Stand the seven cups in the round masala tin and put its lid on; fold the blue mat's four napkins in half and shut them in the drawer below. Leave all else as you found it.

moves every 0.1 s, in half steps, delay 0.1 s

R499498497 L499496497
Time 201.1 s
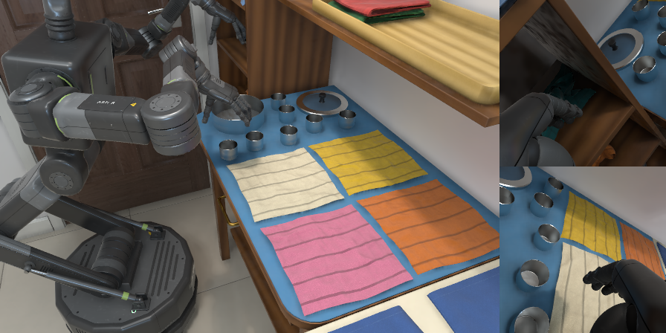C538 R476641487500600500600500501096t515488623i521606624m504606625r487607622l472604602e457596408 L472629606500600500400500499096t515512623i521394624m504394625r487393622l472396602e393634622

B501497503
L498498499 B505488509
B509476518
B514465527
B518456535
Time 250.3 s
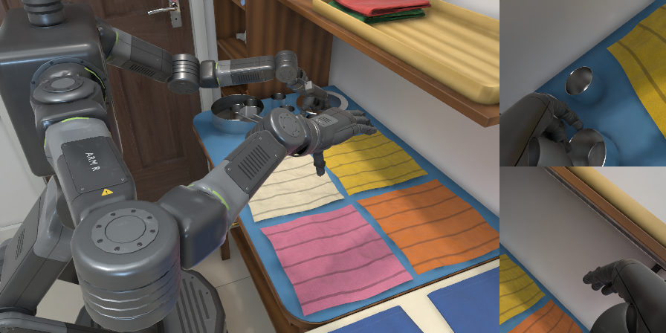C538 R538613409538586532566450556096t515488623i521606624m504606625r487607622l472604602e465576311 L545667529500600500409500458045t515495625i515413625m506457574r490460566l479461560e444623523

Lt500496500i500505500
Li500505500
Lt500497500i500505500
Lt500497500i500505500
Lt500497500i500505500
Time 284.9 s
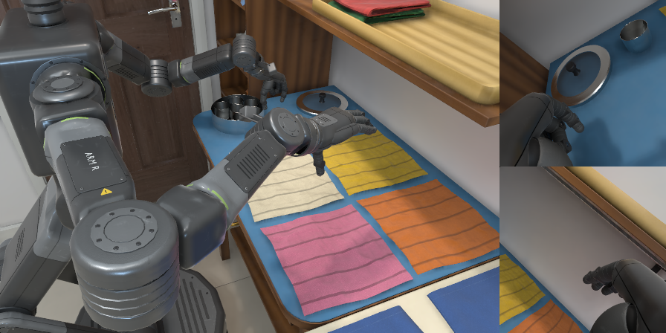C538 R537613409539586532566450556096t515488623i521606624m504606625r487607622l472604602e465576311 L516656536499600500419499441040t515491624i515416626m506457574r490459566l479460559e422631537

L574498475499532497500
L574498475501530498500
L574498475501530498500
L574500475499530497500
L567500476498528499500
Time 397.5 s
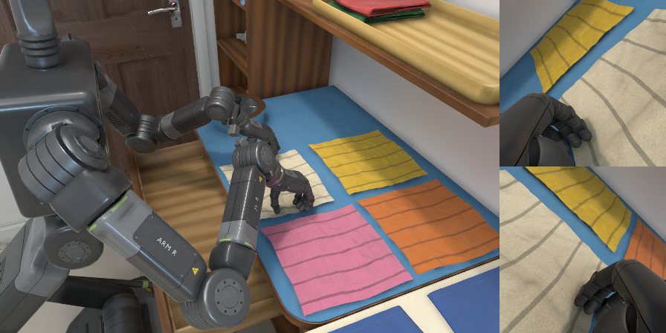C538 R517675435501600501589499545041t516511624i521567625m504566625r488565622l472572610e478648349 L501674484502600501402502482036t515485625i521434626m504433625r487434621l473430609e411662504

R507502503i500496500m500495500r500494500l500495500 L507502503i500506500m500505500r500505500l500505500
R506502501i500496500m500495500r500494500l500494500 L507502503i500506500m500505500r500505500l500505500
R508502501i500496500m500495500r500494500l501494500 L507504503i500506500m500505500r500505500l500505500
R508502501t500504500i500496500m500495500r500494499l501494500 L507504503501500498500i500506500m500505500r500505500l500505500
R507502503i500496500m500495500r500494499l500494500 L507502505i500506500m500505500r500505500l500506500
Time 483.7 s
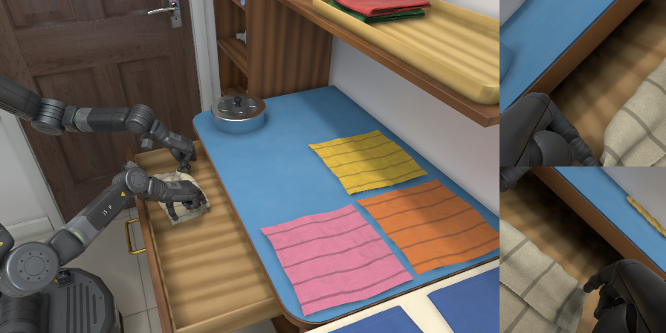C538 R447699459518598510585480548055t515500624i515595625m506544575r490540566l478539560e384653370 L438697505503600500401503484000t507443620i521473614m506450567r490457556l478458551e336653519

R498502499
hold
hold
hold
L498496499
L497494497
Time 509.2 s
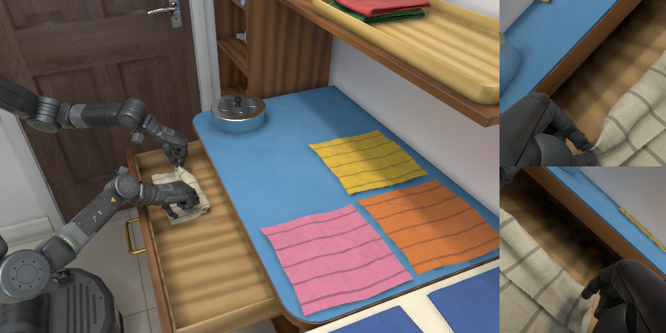C538 R444700460526595515583470547040t515509624i515584625m506544574r490540567l479539560e379657369 L433693508505600501401505487000t515461625i516447626m506455563r490457556l478458551e330654523

L490488493502494501500
L492488494
L493490495500498500500
Rt500499499
hold
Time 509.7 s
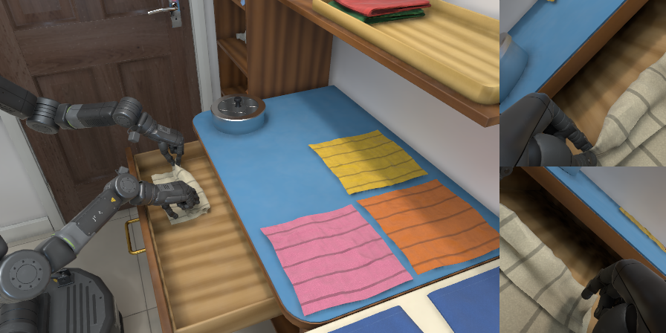C538 R444700460526595515583470547040t515509624i515584625m506544574r490540567l479539560e379657369 L431691506505600501401505484000t515461625i516447626m506455563r490457556l478458551e329655523

hold
Rt500499500
L498498499
L494498498
L492498494
L486498492499500502500
Rt499499501 L482496490
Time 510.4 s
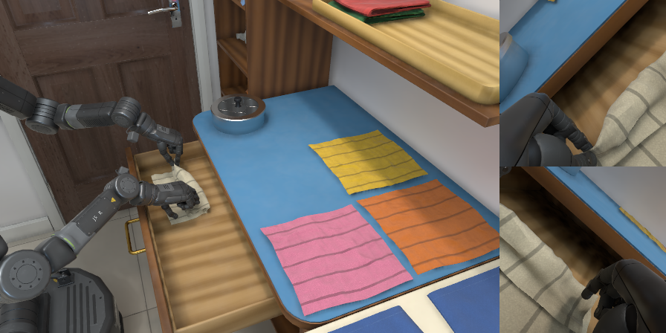C538 R444700460526595515583470547040t515509624i515584625m506544574r490540567l479539560e379657369 L430691506505600501401505484000t515461625i516447626m506455563r490457556l478458551e328655523

L482496490499500502500e491500507
L482498490
L482496490499498502500
Rt500499500 L482498490
L482496490499500502500
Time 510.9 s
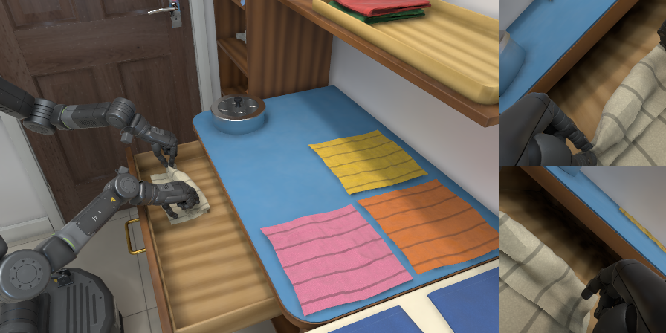C538 R444700461526595515583470547040t515509625i515584625m506544574r490540567l479539560e379657369 L425690503503600501401503483000t515461625i516447626m506455563r490457556l478458551e325656524

L481498490498500504500
L481496488
L482496490501500503500
L486498492
L490498493499500502500
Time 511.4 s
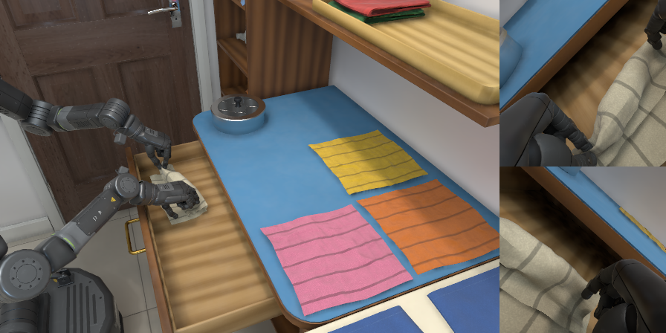C538 R444700460526595515583470547040t515509625i515584625m506544574r490540567l479539560e379657369 L420690501501600500401501483000t515461625i516447626m506455563r490457556l478458551e323657524

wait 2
Rt500499499
hold
L498498499
Rt500502500i500498500
R500492500t500506501i500492500e508494497
R500486500i500495500
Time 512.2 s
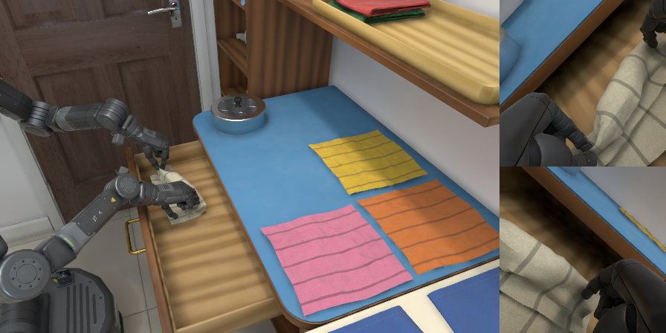C538 R444700460526595515583470547039t515510624i515583625m506544574r490540567l479539560e379656369 L419690500500600500401500483000t515461625i516447626m506455563r490457556l478458551e323657524

R500478500t500505500i500495500
R498472499t500503500i500496500
R500468500t500503500
R502470501t500503500
R507476505497498503500t500503500i500496500r500500499l500500499
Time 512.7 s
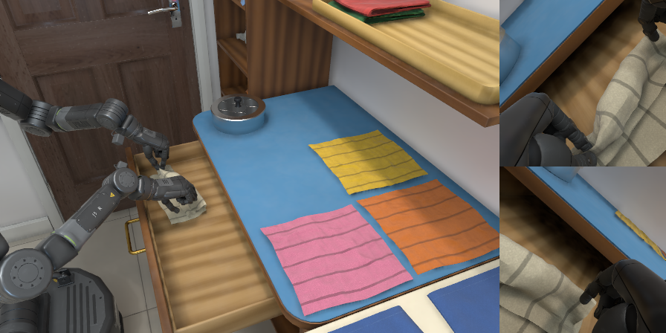C538 R444694460526595515583470547028t515517624i515575626m506544574r490540567l479539560e381654368 L419690500500600500401500483000t515461625i516447626m506455563r490457556l478458551e323657524

R512482507495498507500t500501500i500499500
R516488509493496510500t500502500i500497500
R518492510492496514500t500501500i500501500
R518494508492496514500l500500501
R518494510492494514500
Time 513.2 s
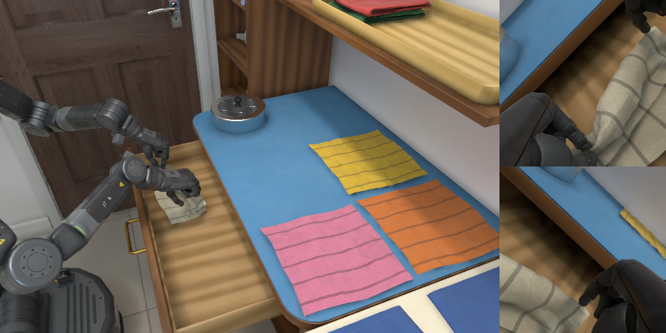C538 R448690463517598510584480551024t515519624i515574626m506544574r490540566l479539559e388649373 L419690500500600500401500483000t515461625i516447626m506455563r490457556l478458551e323657524

R520494509492496514500
R520494509493496512500
R514494508494496508500
R507494503495498507500
R504494502
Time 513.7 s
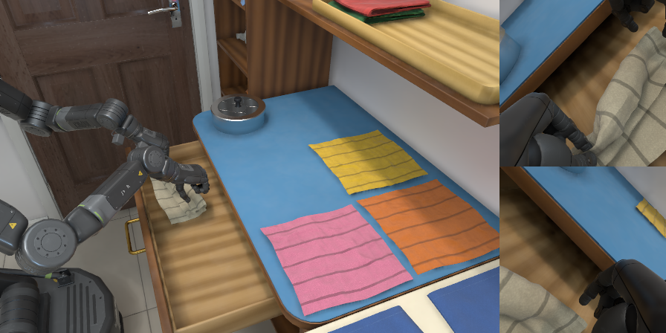C538 R452690465507600504583492555025t515519624i515574626m506544574r490540566l478539560e394644378 L419690500500600500401500483000t515461625i516447626m506455563r490457556l478458551e323657524

hold
hold
hold
R500502500500502500500
R502504501499504502500
R504508502499506502500
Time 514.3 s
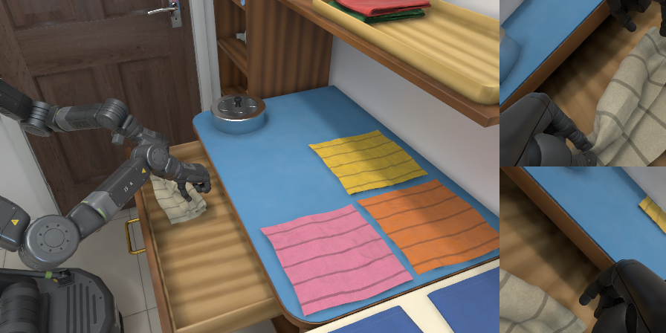C538 R453690465505600503584494554025t515519624i515574626m506544574r490540566l478539560e394644380 L419690500500600500401500483000t515461625i516447626m506455563r490457556l478458551e323657524

R507510503499506502500
R506512502499506502500
R503510503499506502500
R500512500
R500514500
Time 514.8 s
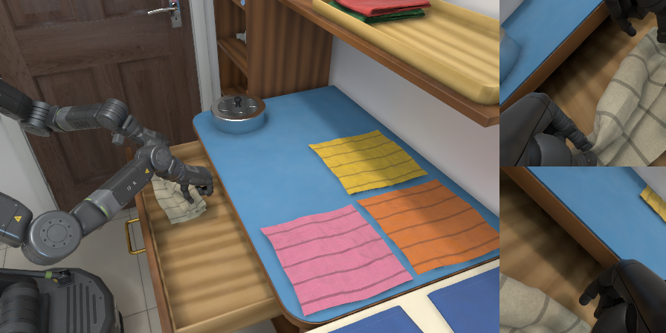C538 R454694466503600502587496550025t515519624i515574626m506544574r490540566l478539560e394645383 L419690500500600500401500483000t515461625i516447626m506455563r490457556l478458551e323657524

R498514499
R498514499
R498514499
R498512499e502500501
R496510498e502498501
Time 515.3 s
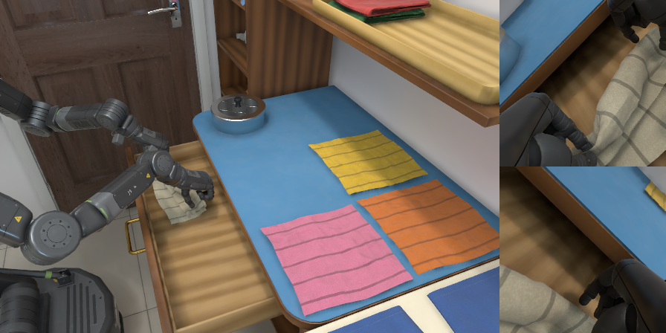C538 R454698466503600502587496550025t515519624i515574626m506544574r490540566l478539560e393646383 L419690500500600500401500483000t515461625i516447626m506455563r490457556l478458551e323658524

R499506497
R498502499
hold
hold
Rt500503500i500496500
Rt500505500i500494500
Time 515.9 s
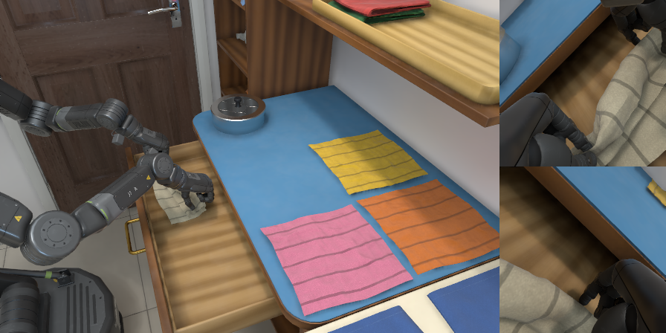C538 R454699465503600502587496550024t515520624i515574626m506544574r490540566l478539560e393646383 L419690500500600500401500483000t515461625i516447626m506455563r490457556l478458551e323657524

hold
Rt500504500i500494500
Rt500504500i500494500
Rt500504500i500494500
Rt500504500i500494500
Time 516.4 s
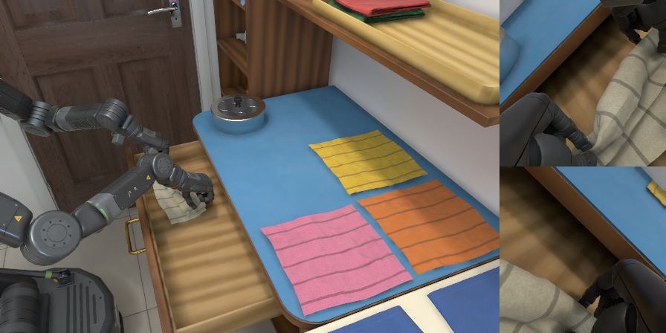C538 R454699466503600502587496550013t515526625i515565626m506544574r490540566l478539560e393646383 L419690500500600500401500483000t515461625i516447626m506455563r490457556l478458551e323657524

Rt500505500i501494500
Rt500505500i501494500
Rt500505500i501494500
Rt499505500i500494500
Rt499505500i500494500
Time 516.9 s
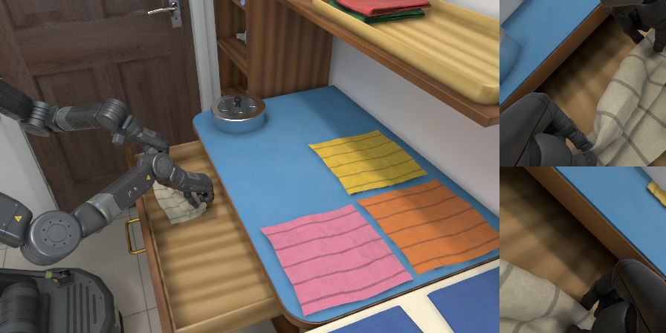C538 R454699466503600502587496550002t515533625i516556626m506544574r490540566l478539560e393646383 L419690500500600500401500483000t515461625i516447626m506455563r490457556l478458551e323657524

Rt500505500i501493499
Rt500505500i501493499
Rt500505500
Rt500507500i501496499
Rt500508499
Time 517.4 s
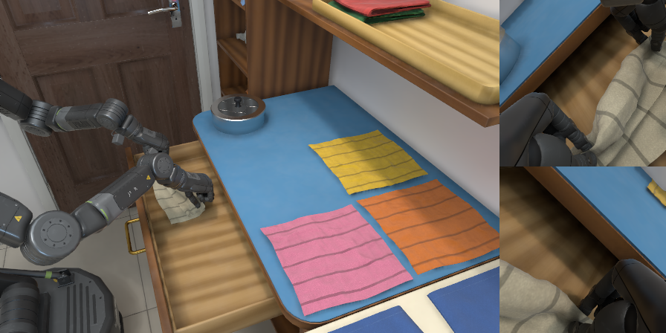C538 R454699465503600502587496550000t515538626i517552626m506544574r490540566l478539560e393646383 L419690500500600500401500483000t515461625i516447626m506455563r490457556l478458551e323657524

Rt500509499
Rt500507498i500495499
Rt501512496i501491497m500500498r500500498l501500498
Rt501514495i501488496m500500497r500500497
Rt501514495i502489496m500500497l501500497
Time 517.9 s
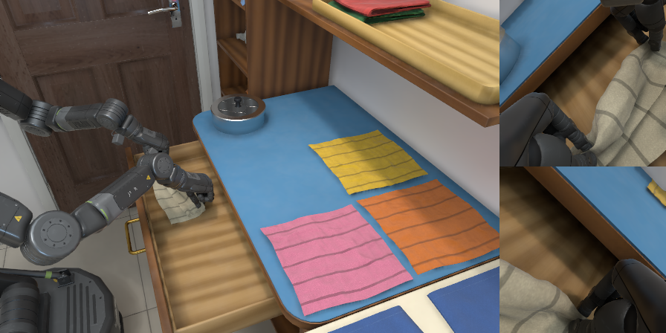C538 R454699465503600502587496550000t515538626i517552626m506544573r490540564l479539558e393646383 L419690500500600500401500483000t515461625i516447626m506455563r490457556l478458551e323657524

Rm500500497r500500497l501500497
Rm500500497r500500497
Rm500500497l500500498
Rm500500497r500500497l500500498
Rm500500497l500500498
Rm500500497r500501497l500501498
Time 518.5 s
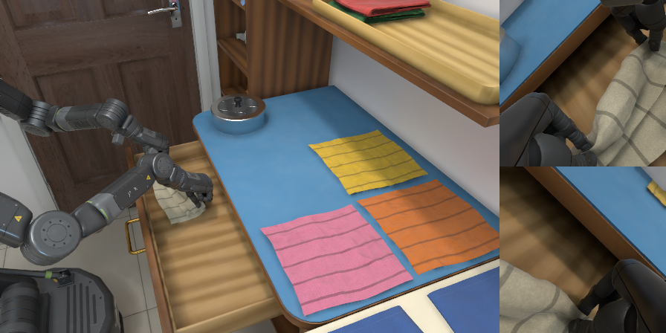C538 R454699465503600502587496550000t515539626i517552626m506544567r490540560l479540554e393646383 L419690500500600500401500483000t515461625i516447626m506455563r490457556l478458551e323657524

Rm500500497l500501498
Rm500500497l500501498
Rm500501498r500501499
Rl500501499
Rr499501499l500501499
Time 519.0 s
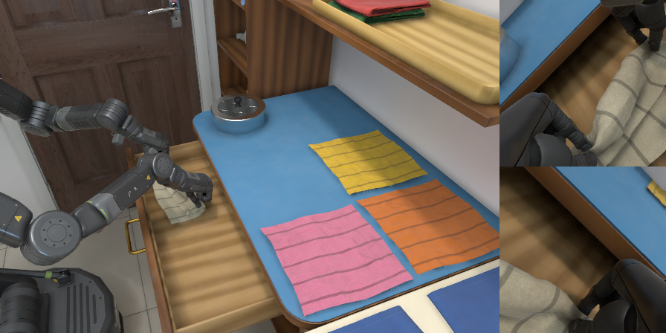C538 R454699465503600502587496550000t515539626i517552626m506545563r490542556l478542551e393646383 L419690500500600500401500483000t515461625i516447626m506455563r490457556l478458551e323657524

Rr499501499
hold
Rr500501499
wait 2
R496496498r500501500
R494492498
R493486497 L496498498
R490482493
R486480492 L496498498
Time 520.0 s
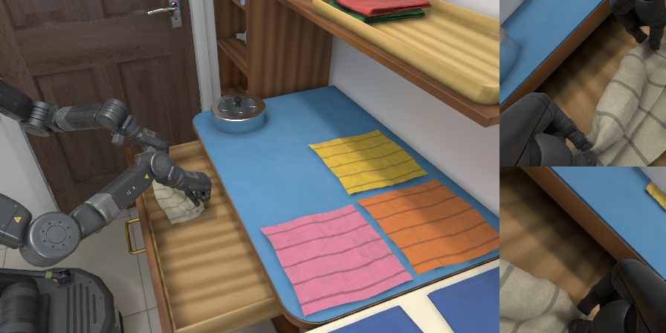C538 R453697465503600502587496550000t515539626i517552626m506545563r490543556l478542551e393646382 L419690500500600500401500483000t515461625i516447626m506455563r490457556l478458551e323657524

R486478492 L496498498
R487476494 L496498498500502500500
R487478494 L496498498
R484480491 L496498498
R482480490
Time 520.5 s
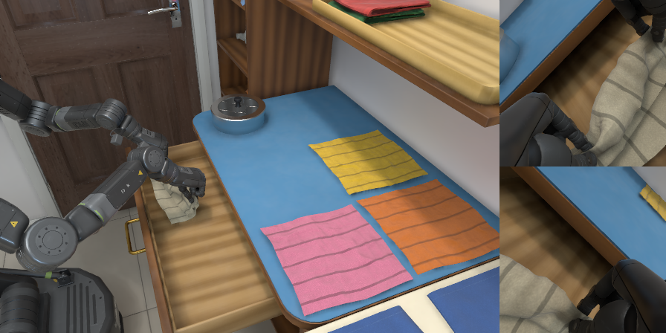C538 R449692463503600502587496550000t515539626i517552626m506545563r490543556l478542551e392646378 L418690500500600500401500484000t515461625i516447626m506455563r490457556l478458551e322658524

R482480490 L496498498
R482482490 L494498498
R483486488
R481488490499500502500 L496498498
R481492490 L496498498501502498500
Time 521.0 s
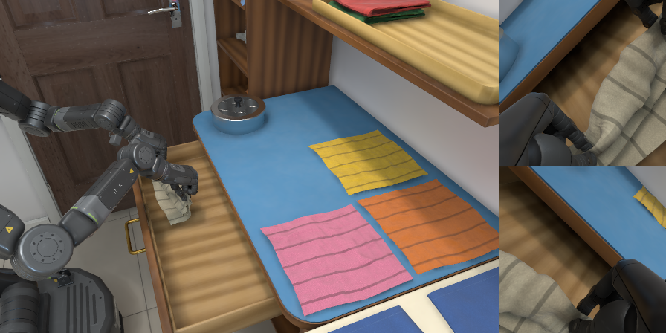C538 R445688460503600502587497550000t515539626i517552626m506545563r490543556l478542551e392646374 L418690499500600500401500484000t515461625i516447626m506455563r490457556l478458551e322658524

R481494490499500502500 L496498500
R481498490498500504500 L496498500
R480498491 L496498498
R481498490499498502500 L496500498
R481498490497498501500 L496498498
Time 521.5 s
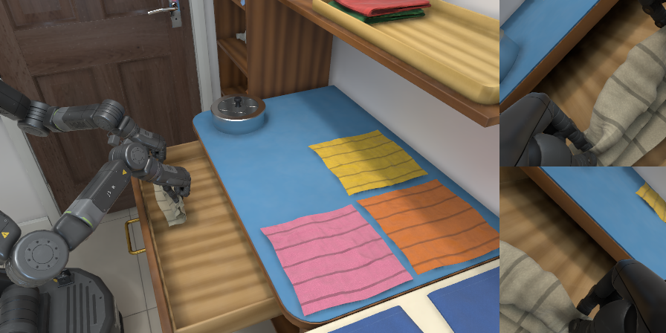C538 R440688458501600501586499550000t515539626i517552626m506545563r490543556l478542551e390647371 L417691499501600500401501485000t515461625i516447626m506455563r490457556l478458551e321658524

R486500492 L496498498
R491498496499500502500
hold
R498498499
hold
hold
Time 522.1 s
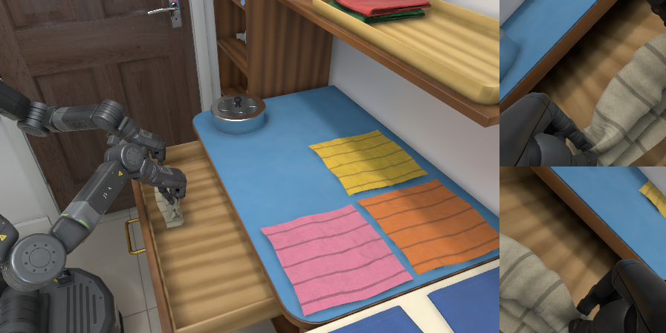C538 R438688457500600500586500551000t515539626i517552626m506545563r490543556l478542551e390647370 L417691499501600500401501485000t515461625i516447626m506455563r490457556l478458551e320658524

R496498498 L497498497501502503500
R494498498 L496498494500502504500
R492500494499500502500 L494500493498500506500
R490500493 L492500492498500506500
R489500495497500501500 L492500492499500506500
R489502495497500501500 L494502493499500506500
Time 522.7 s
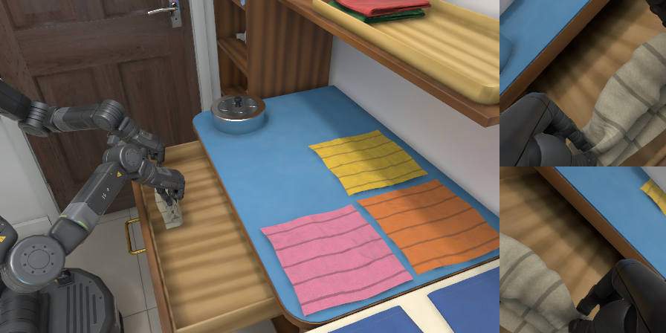C538 R436688456499600500586501551000t515539626i517552626m506545563r490543556l478542551e389648369 L415691498496600499401496486000t515461625i516447626m506455563r490457556l478458551e322658524

R489502495498500504500e504496495 L495504496500500504500
R492502494 L495506496
R495502496 L497508497499500502500
R496506498 L498510499
R498506499 L500512500
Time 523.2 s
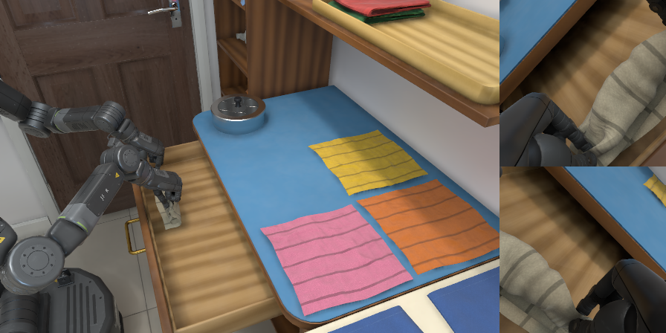C538 R434689455497600498586503550000t515539625i517552626m506545563r490543556l478542551e389648368 L414693497493600499401492486000t515461625i516447626m506455563r490457556l478458551e322658523

R500506500 L498512499
R504506502 L498510499
R506506502 L500508500
R507506503 L502506501
R509506504 L502506501
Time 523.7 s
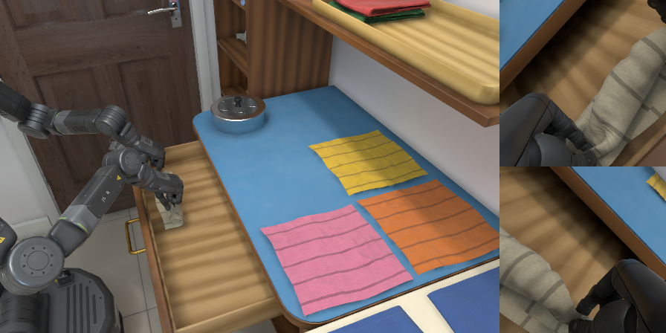C538 R435692455497600498586503550000t515539626i517552626m506545563r490543556l478542551e389648369 L415697497493600499401492486000t515461625i516447626m506455563r490457556l478458551e322659522

R509508504 L502504501
R507508503 L502502501
R507506503 L504502502
R507506503 L504502502
R507508503501500498500 L502502501
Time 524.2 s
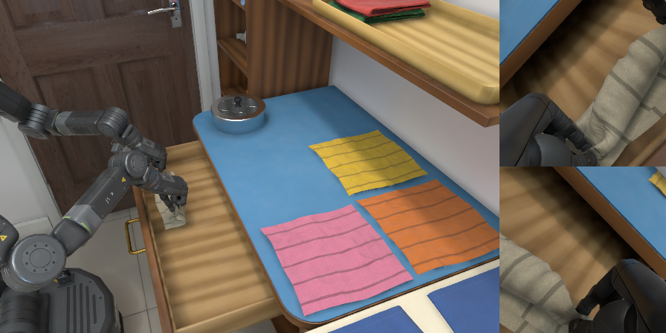C538 R438694456497600498586504551000t515539626i517552626m506545563r490543556l478542551e389648371 L416698497493600499401492486000t515461625i516447626m506455563r490457556l478458551e322659522

R506510501 L502502501
R504510502501500498500 L502502501501500498500
R504510502 L502502501
R504510502501500498500 L502504501
R504510502502500496500 L502504501
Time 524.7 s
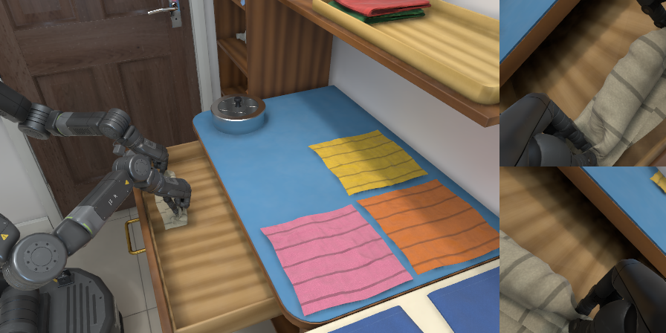C538 R440697457498600499586502551000t515539626i517552626m506545563r490543556l478542551e389649372 L417699497493600499401493486000t515461625i516447626m506455563r490457556l478458551e322659522

R504510502 L502502501501500498500
R504510502501500498500 L502502501
R504508502501500498500
R502504501 L500500500
hold
